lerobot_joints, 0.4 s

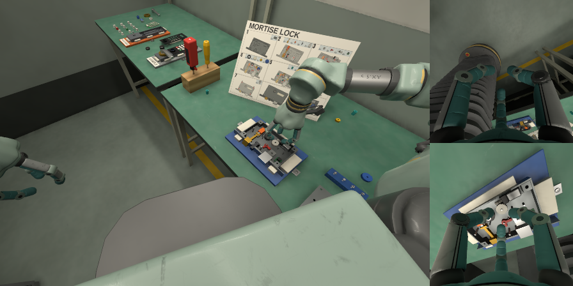R joints 94 72 -103 128 -127 98 66, 369 -346 65, 3 -2 -100, -78 63 -4, 31, tips 0 -24 147, 20 12 146, -21 12 147. L joints 104 71 -91 130 -119 118 39, 353 330 171, 0 0 -100, 94 33 0, 41, tips 0 21 147, 18 -11 147, -37 -22 146. Torso joints 315. Base. Camera 93 -21 539, 54 -17 -82, -29 -96 0
{"right_j1.pos": 94.0, "right_j2.pos": 72.0, "right_j3.pos": -102.8, "right_j4.pos": 128.4, "right_j5.pos": -127.1, "right_j6.pos": 98.4, "right_j7.pos": 65.6, "right_grip.pos": 22, "right_thumb_x.pos": 0.0, "right_thumb_y.pos": -23.7, "right_thumb_z.pos": 146.8, "right_index_x.pos": 19.9, "right_index_y.pos": 11.9, "right_index_z.pos": 146.3, "right_middle_x.pos": -20.7, "right_middle_y.pos": 11.6, "right_middle_z.pos": 146.6, "left_j1.pos": 103.7, "left_j2.pos": 70.9, "left_j3.pos": -91.5, "left_j4.pos": 129.8, "left_j5.pos": -119.0, "left_j6.pos": 118.1, "left_j7.pos": 38.8, "left_grip.pos": 29, "left_thumb_x.pos": 0.0, "left_thumb_y.pos": 20.6, "left_thumb_z.pos": 146.6, "left_index_x.pos": 18.4, "left_index_y.pos": -10.8, "left_index_z.pos": 146.9, "left_middle_x.pos": -37.0, "left_middle_y.pos": -21.9, "left_middle_z.pos": 146.4, "t1.pos": 315.3, "forward.pos": 0.0, "left.pos": 0.0, "turn_left.pos": 0.0}

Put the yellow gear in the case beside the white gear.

{"right_j1.pos": 94.9, "right_j2.pos": 72.6, "right_j3.pos": -102.6, "right_j4.pos": 128.0, "right_j5.pos": -126.5, "right_j6.pos": 99.3, "right_j7.pos": 64.1, "right_grip.pos": 20, "right_thumb_x.pos": 0.0, "right_thumb_y.pos": -21.7, "right_thumb_z.pos": 145.8, "right_index_x.pos": 19.0, "right_index_y.pos": 10.9, "right_index_z.pos": 145.3, "right_middle_x.pos": -18.7, "right_middle_y.pos": 10.6, "right_middle_z.pos": 145.6, "left_j1.pos": 103.7, "left_j2.pos": 70.9, "left_j3.pos": -91.5, "left_j4.pos": 129.8, "left_j5.pos": -119.0, "left_j6.pos": 118.1, "left_j7.pos": 38.8, "left_grip.pos": 29, "left_thumb_x.pos": 0.0, "left_thumb_y.pos": 20.5, "left_thumb_z.pos": 146.6, "left_index_x.pos": 19.1, "left_index_y.pos": -10.8, "left_index_z.pos": 147.2, "left_middle_x.pos": -37.1, "left_middle_y.pos": -22.0, "left_middle_z.pos": 146.3, "t1.pos": 315.3, "forward.pos": -0.1, "left.pos": -0.1, "turn_left.pos": 0.0}
